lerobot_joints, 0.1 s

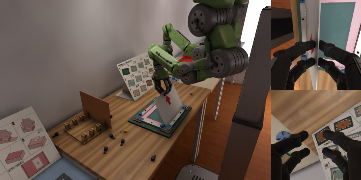R joints 15 -6 58 68 118 145 51, 517 -333 234, 12 -11 -99, 58 81 -1, 24, tips 18 -20 147, 18 20 147, -18 20 146, -18 -20 146. L joints -27 -37 85 54 120 158 -38, 323 37 168, -29 0 -96, 96 1 -29, 0, tips 18 9 146, 18 -8 146, -18 -8 146, -18 9 146. Torso joints 837. Base. Camera -106 913 668, 54 -72 -44, -81 -58 -3
{"right_j1.pos": 15.0, "right_j2.pos": -6.4, "right_j3.pos": 58.4, "right_j4.pos": 68.1, "right_j5.pos": 117.8, "right_j6.pos": 145.1, "right_j7.pos": 50.8, "right_grip.pos": 19, "right_thumb_x.pos": 18.2, "right_thumb_y.pos": -20.3, "right_thumb_z.pos": 146.7, "right_index_x.pos": 18.4, "right_index_y.pos": 20.0, "right_index_z.pos": 146.9, "right_middle_x.pos": -18.4, "right_middle_y.pos": 19.7, "right_middle_z.pos": 146.5, "right_ring_x.pos": -18.4, "right_ring_y.pos": -19.7, "right_ring_z.pos": 146.4, "left_j1.pos": -27.2, "left_j2.pos": -37.4, "left_j3.pos": 85.3, "left_j4.pos": 53.7, "left_j5.pos": 119.8, "left_j6.pos": 157.6, "left_j7.pos": -38.1, "left_grip.pos": 0, "left_thumb_x.pos": 18.4, "left_thumb_y.pos": 8.5, "left_thumb_z.pos": 146.3, "left_index_x.pos": 18.4, "left_index_y.pos": -7.6, "left_index_z.pos": 146.1, "left_middle_x.pos": -18.4, "left_middle_y.pos": -7.6, "left_middle_z.pos": 146.3, "left_ring_x.pos": -18.4, "left_ring_y.pos": 8.6, "left_ring_z.pos": 146.5, "t1.pos": 837.2, "forward.pos": 0.0, "left.pos": 0.0, "turn_left.pos": 0.0}

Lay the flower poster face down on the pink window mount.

{"right_j1.pos": 15.0, "right_j2.pos": -6.3, "right_j3.pos": 58.3, "right_j4.pos": 68.1, "right_j5.pos": 117.7, "right_j6.pos": 145.2, "right_j7.pos": 50.7, "right_grip.pos": 19, "right_thumb_x.pos": 18.2, "right_thumb_y.pos": -20.8, "right_thumb_z.pos": 146.8, "right_index_x.pos": 18.4, "right_index_y.pos": 20.6, "right_index_z.pos": 146.6, "right_middle_x.pos": -18.4, "right_middle_y.pos": 19.4, "right_middle_z.pos": 146.5, "right_ring_x.pos": -18.4, "right_ring_y.pos": -19.2, "right_ring_z.pos": 146.5, "left_j1.pos": -24.9, "left_j2.pos": -28.5, "left_j3.pos": 81.0, "left_j4.pos": 45.7, "left_j5.pos": 122.4, "left_j6.pos": 155.2, "left_j7.pos": -38.4, "left_grip.pos": 0, "left_thumb_x.pos": 18.4, "left_thumb_y.pos": 8.5, "left_thumb_z.pos": 146.3, "left_index_x.pos": 18.4, "left_index_y.pos": -8.6, "left_index_z.pos": 145.6, "left_middle_x.pos": -18.4, "left_middle_y.pos": -8.6, "left_middle_z.pos": 145.8, "left_ring_x.pos": -18.4, "left_ring_y.pos": 8.5, "left_ring_z.pos": 146.4, "t1.pos": 838.6, "forward.pos": -0.2, "left.pos": -0.1, "turn_left.pos": 0.0}
